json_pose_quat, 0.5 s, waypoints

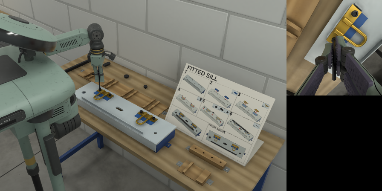R 554 216 141, 0 0 -100, -72 -69 0, 5. Base. Camera -156 -898 976, 54 60 -59, 75 -67 1
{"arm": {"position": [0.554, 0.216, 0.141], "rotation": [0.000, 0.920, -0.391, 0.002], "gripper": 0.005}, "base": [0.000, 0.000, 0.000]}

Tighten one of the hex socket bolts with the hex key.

{"arm": {"position": [0.549, 0.215, 0.141], "rotation": [0.004, 0.566, -0.825, 0.001], "gripper": 0.000}}
